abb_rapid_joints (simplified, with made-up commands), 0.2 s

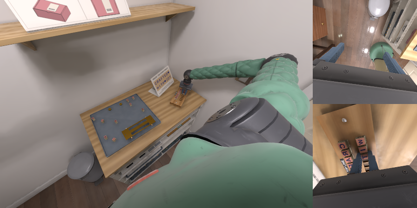R joints 21 85 -52 94 82 -59 77, 552 -744 44, 0 0 -100, -92 -39 0, 18. L joints -9 83 2 128 80 -89 37, 522 505 285, 0 0 -100, 0 -100 0, 110. Torso joints 828. Base. Head -38 49. Camera 118 -49 783, 51 -40 -76, -62 -78 0
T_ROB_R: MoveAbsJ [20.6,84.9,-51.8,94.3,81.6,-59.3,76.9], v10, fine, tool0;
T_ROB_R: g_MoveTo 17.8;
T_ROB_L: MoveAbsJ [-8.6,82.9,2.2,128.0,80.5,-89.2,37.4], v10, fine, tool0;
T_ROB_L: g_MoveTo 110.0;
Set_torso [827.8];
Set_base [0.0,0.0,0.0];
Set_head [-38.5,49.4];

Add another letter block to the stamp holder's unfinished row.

T_ROB_R: MoveAbsJ [20.6,84.8,-51.8,94.3,81.6,-59.3,76.9], v10, fine, tool0;
T_ROB_R: g_MoveTo 32.8;
T_ROB_L: MoveAbsJ [-8.5,82.9,2.2,128.0,80.5,-89.2,37.4], v10, fine, tool0;
Set_head [-38.4,49.4];
